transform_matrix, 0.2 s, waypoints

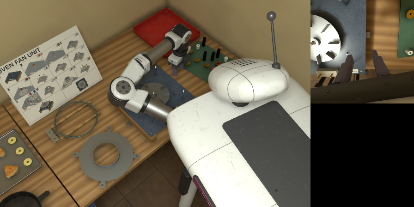R 625 -81 170, 0 0 -100, 46 -89 0, 40. Base. Camera -189 450 1311, 50 -26 -83, -45 -89 0
matrix: 0.887 0.463 -0.001 0.625 0.463 -0.887 0.000 -0.081 -0.001 0.000 -1.000 0.170; gripper: 0.040
base: 0.000 0.000 0.000

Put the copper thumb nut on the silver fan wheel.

matrix: 0.824 0.567 -0.001 0.634 0.567 -0.824 0.000 -0.136 -0.001 0.000 -1.000 0.162
